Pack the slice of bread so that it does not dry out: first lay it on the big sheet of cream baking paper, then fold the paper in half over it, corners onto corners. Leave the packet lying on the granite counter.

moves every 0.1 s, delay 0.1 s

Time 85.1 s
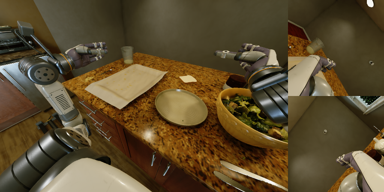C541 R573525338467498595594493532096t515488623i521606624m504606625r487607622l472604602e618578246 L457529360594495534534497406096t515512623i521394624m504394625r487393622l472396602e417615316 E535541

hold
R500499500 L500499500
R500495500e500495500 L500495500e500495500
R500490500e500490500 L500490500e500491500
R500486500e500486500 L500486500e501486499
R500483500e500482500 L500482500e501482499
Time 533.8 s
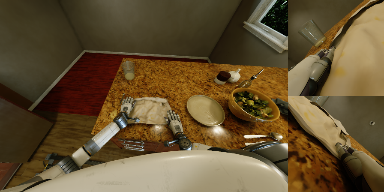C553 R549685319496591542492458590030t555604575i526644597m504654602r482644598l460623585e618609246 L470680351503594534492534406027t555396574i527357597m504351607r482355597l460377585e413630249 E491553

L497479497495500501500m500496496
Ri501493506 L496478497495500500500m500496496r500501500
L496477496495500500500m500497497r500501500
Rr500500501 L494478494494500501500r500496495e485490507
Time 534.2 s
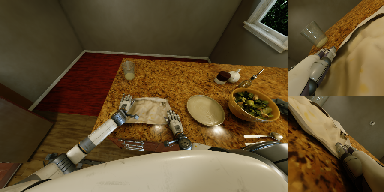C553 R549685319496591542492458590030t555604575i527643597m504654602r482644598l460623585e618609246 L469671349503596528492528404030t555396574i527357597m504347603r483360604l460377585e408628251 E491553

Ri501494506 L490478491494500501500
L486480487494500500500
Rr500500499 L483481483494500500500
Rr500499500 L481481482493500501500r500501500
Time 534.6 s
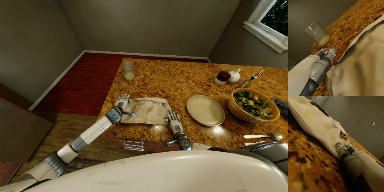C553 R549685319496591542492458590030t555604575i527643596m505654601r482645598l460623585e618609246 L463662343502598520492520402030t555396574i527357597m504346602r483358601l460377585e400624251 E491553

Ri501494507r500500499 L481482482493500501500r499497496
L481482482494500501500
Rm499494506 L483484483494500500500
Rr500501498 L485486485494500500500
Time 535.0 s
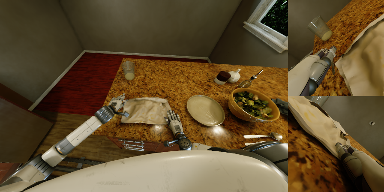C553 R549685319496591542492458590030t555604575i527643597m504653602r482644599l460623585e618609246 L455654334501599511491511401030t555396574i527357597m504346602r483358601l460377585e392619248 E491553

L490491491r500501500
Rm499495506r500501497 L495496497r500497496
Ri501495506r500501497
Rr500501497
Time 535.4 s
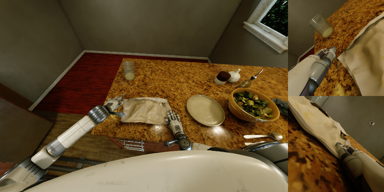C553 R549685319496591542492458590030t555604575i527643597m504653602r482644599l460623585e618609246 L452652331501600508491508401030t555396574i527357597m504346602r483359602l460377585e389616247 E491553

Rr500501496 L501501501
Rr500502495
Ri501494505r500503494 L500501501499500500500
Rr500501500 Lr500501500
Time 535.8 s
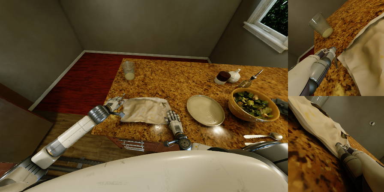C553 R549685319496591542492458590030t555604575i527644597m504654602r482646594l460623585e618609246 L452652331501600507491507401030t555396574i527357597m504346602r483358601l460377585e389617247 E491553

Rr500498504 Lr500497496
Ri500494506r500498504
L501500501
hold
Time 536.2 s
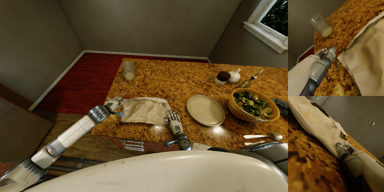C553 R549685319496591542492458590030t555604575i527643596m504654602r482645597l460623585e618609246 L452652331501600507491507401030t555396574i527357597m504346602r483358602l460377585e389616247 E491553

Rm499494507
hold
Rm499494506
Rt501501499i500494507m499495505
hold
Rt500501500m499493507
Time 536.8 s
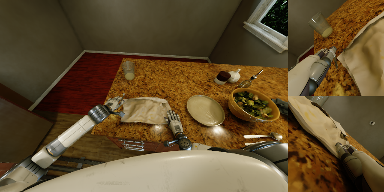C553 R549685319496591542492458590030t556604574i527644596m504654601r482645597l460623585e618609246 L452652331501600507491507401030t555396574i527357597m504346602r483358601l460377585e389617247 E491553

hold
Rt500499501i499494507m500493507
Rt496501501
Rt495502500m500493507 Lr500501500
R501502499t495502500 Lr499497496
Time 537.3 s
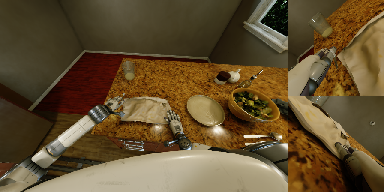C553 R549685319496591542492458590030t555604575i527644597m504654601r482645597l460623585e618609246 L452652331501600507491507401030t555396574i527357597m504346602r483358601l460377585e389617247 E491553

R501497498494500499500t501500500m500493508
R501494498493500499500
R501492498494500499500t501499500m501495506e507491509
R501488498495500500500t501500500m501496504 Lr500497496
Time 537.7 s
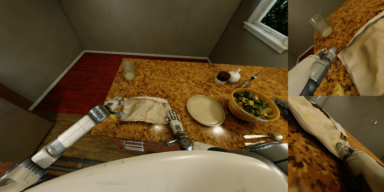C553 R549683318497593538492462592026t555604574i526640601m504650605r482645597l460623585e620606247 L452652331501600507491507401030t555396574i527357597m504346602r482358601l460377585e389616247 E491553

R502484500494500500500t496501500i500499500m501498502
R502480501494500499500t499500500i500503496m500503497
R503477501495500499500t496502500i501505494m500505494
R504475501495500500500t495502500m500505494
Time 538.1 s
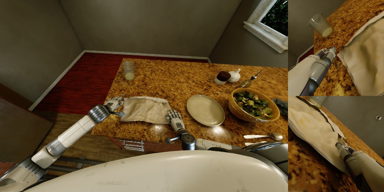C553 R550676317497595530492469595026t556604574i526640601m504649607r482645597l460623585e624601251 L452652331501600507491507401030t555396574i527357597m504346602r483358601l460377585e389617247 E491553

R504475503494500500500t500501500
R507475506493501499500t497501500i500501499
R510474510492501499500t499500500
R513474514492501499500t501499500
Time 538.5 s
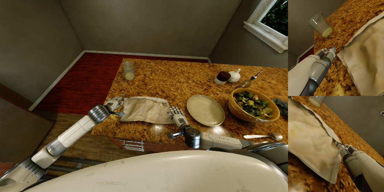C553 R553665319498598522492478597028t552605574i527643597m504653602r482645597l460623585e629592256 L452652331501600507491507401030t555396574i527357597m504346602r483358601l460377585e389617247 E491553

R515475516492502500500t504499500
R514477516492502500500
R513479514492501499500
R508486509495501499500
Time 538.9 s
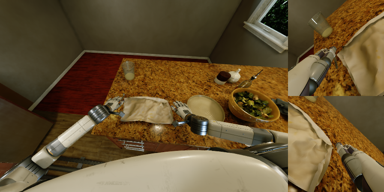C553 R559655325499600510494490599029t556604574i527643597m504653602r482645597l460623585e632581262 L452652331501600507491507401030t555396574i527357597m504346602r483358601l460377585e389617247 E491553

hold
hold
hold
hold
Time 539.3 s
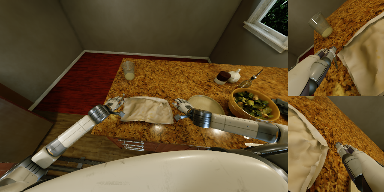C553 R560652326500600507495493600029t556604574i527643597m504653602r482645597l460623585e633579263 L452652331501600507491507401030t555396574i527357597m504346602r483358601l460377585e389617247 E491553

hold
hold
R501501499
hold
R500500500
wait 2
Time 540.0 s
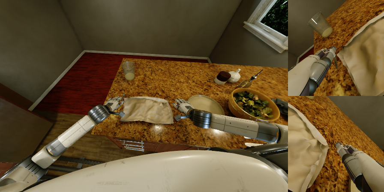C553 R560652326500600507495493600029t556604574i527643597m504653602r482645597l460623585e633579263 L452652331501600507491507401030t555396574i527357597m504346602r483358601l460377585e389617247 E491553

R501496510496501500500
R503490522490502500500
R503485531486502500500
R503484534485502500500
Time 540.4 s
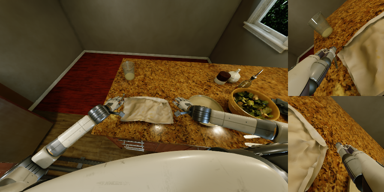C553 R561650332500600498497502600029t556604574i527643597m504653602r482645597l460623585e631581268 L452652331501600507491507401030t555396574i527357597m504346602r483358601l460377585e389617247 E491553

R503484534484502500500
R503484534484503500500
R503485531486502500500
R503487527488502500500
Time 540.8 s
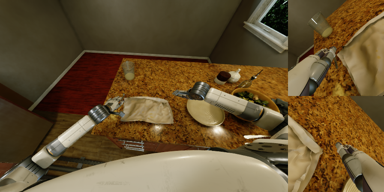C553 R562643345499597475501525597029t556604574i527643597m504653602r482645597l460623585e624587279 L452652331501600507491507401030t555396574i527357597m504346602r483358601l460377585e389617247 E491553

R502492517492501500500
R500496506
hold
R500500499
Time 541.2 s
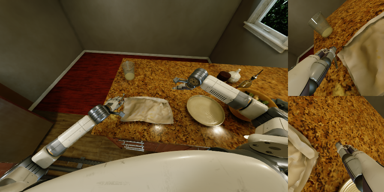C553 R563640350499594465501535594029t556604574i527643597m504653602r482645597l460623585e621589284 L452652331501600507491507401030t555396574i527357597m504346602r483358601l460377585e389617247 E491553

hold
Rt507495503i499497504m500499502r500499500
Rt521474516i497489512m500490509r501496504l500499501
Rt518445534i495474522m500480516r502489511l503496505
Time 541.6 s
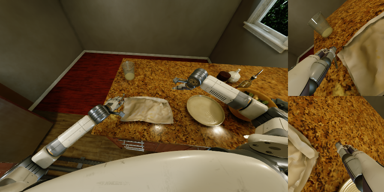C553 R563640351499594466502534594031t559601576i526642599m504653603r482644598l460623585e621589284 L452652331501600507491507401030t555396574i527357597m504346602r483358601l460377585e389617247 E491553

Rt490419544i496472520m500470517r504475519l506492509
Rt445410534i497480513m500466513r504471518l510485514
Rt442435516i499488506m500475507r503480511l508489510
Rt463467502i499492504m500485504r502486505
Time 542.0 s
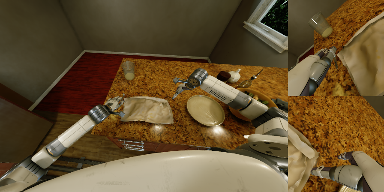C553 R563640351499594466502534594089t542510626i522613621m504616623r486617618l468612597e621589284 L452652331501600507491507401030t555396574i527357597m504346602r483358601l460377585e389617247 E491553

Rt486487497l502495504
Rt495502500i500494503m499494501r500491501l501495503
R498501501501501500500t496513501i500484502m499487500r500486501l502491505
R495501503503501500500t498513500i500485501r500487500l501492504e499500502
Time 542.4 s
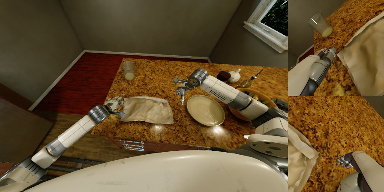C553 R563640351499594466502534594096t516491624i521604625m504604626r488605621l471603603e621589284 L452652331501600507491507401030t555396574i527357597m504346602r483358601l460377585e389617247 E491553

R492502504504501499500t499510500i500489500m500489500r500487500
R492502504504502499500t500504500i500491499m500488500r500488500l500492503
R492503503504502500500i500489500m500488500r500487500l500492503 Lr500501500
R492503504505501500500t500501498i500489500m500488500r500488500l500482502 Lr500497496
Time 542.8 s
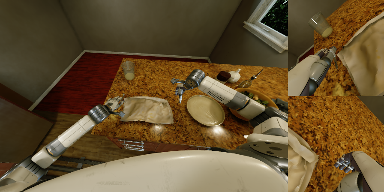C553 R560641352499596471504529596067t515505626i521586625m504588626r488587621l472593608e620590285 L452652331501600507491507401030t555396574i527357597m504346602r483358601l460377585e389616247 E491553

R492502504505501500500t500507499i500488500m500488500r500488500
R492502504504501500500t500510500i500488500m500488500r500488500l500490500
R493502504504502500500t500511500i500488500m500487500r500488500l500489500
R493503504504502499500t500511500i500487500m500487500r500488500l500488500
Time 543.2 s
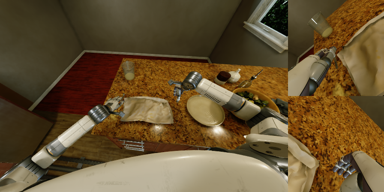C553 R557642355499597478506522597045t515512625i521571626m504572626r488571621l472576609e618593285 L452652331501600507491507401030t555396574i527357597m504346602r483358601l460377585e389617247 E491553

R492503504504501499500t500511500i500494500m500494500r500495500l501489500
R492503503504501500500t500512500i500495500m500494500r500495500
R492502503504502500500t500512500
R492503503504502500500t500502499i500497499m500497499
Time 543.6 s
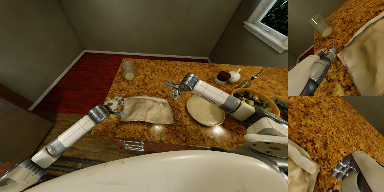C553 R553643356499599483508517598021t515525625i521562626m504562626r488562622l473564610e616595286 L452652331501600507491507401030t555396574i527357597m504346602r483358601l460377585e389616247 E491553

R493503504504501499500t501510497i500494498m500496498
R493503504505501499500t500502500i500499500m500500499
R492502504505502500500t501511498i500496499m500498499
R492502504504502500500t502517495i499492498m501496499
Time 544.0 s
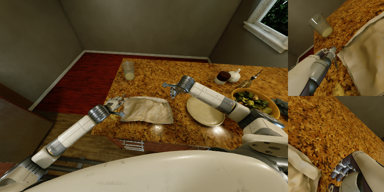C553 R550644358499600490511510599011t515533624i521558625m504559624r488561622l473563610e613598287 L452652331501600507491507401030t555396574i527357597m504346602r483358601l460377585e389617247 E491553

R492503504504501500500t502521492i499490496m501495498
R492503504504501500500t499494502i500506501m500503501
R493504502504501499500t499489504
R493504502504502499500
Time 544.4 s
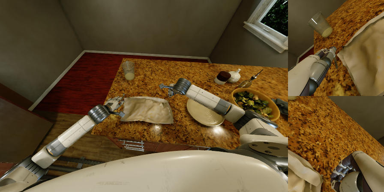C553 R547645360500600496513504599001t516541622i520557624m504557624r488561622l473563610e611601287 L452652331501600507491507401030t555396574i527357597m504346602r483358601l460377585e389616247 E491553

R493505501503501500500
R495505500502501500500
R496505499502501500500
R496506498
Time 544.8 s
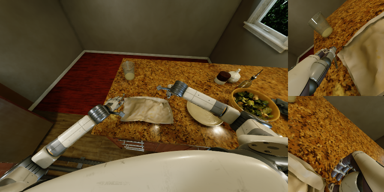C553 R544647360500600500515500599012t515533624i521560625m504560625r488561622l473563610e609603287 L452652331501600507491507401030t555396574i527357597m504346602r483358601l460377585e389616247 E491553

R496506497 Lr500501500
R497506497501501500500 Lr499497496
R498506497
R498505497
